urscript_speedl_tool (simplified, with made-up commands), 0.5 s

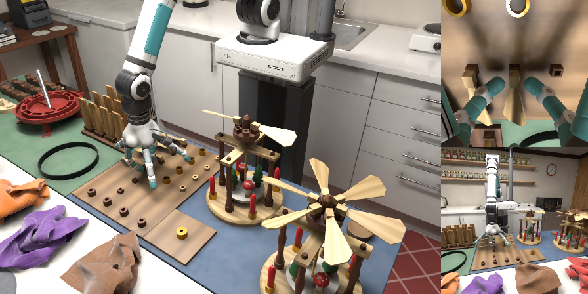R -226 632 828, 0 100 0, -100 0 -1, 158, tips 0 -118 127, 112 -36 129, 12 16 147, -72 99 125, -19 -6 147. Base. Camera 1509, -1 57 82, 100 2 0

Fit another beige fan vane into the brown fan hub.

speedl(in_tool([0.000, -0.001, 0.003, 0.00, 0.00, 0.00]), a=5)
rq_move(8)
set_thumb([0.000, 0.000, 0.000])
set_index([0.000, 0.000, 0.000])
set_middle([-0.010, -0.014, 0.000])
set_ring([0.000, 0.000, 0.000])
set_little([0.016, 0.006, 0.000])
set_base([0.000, 0.000, 0.000])
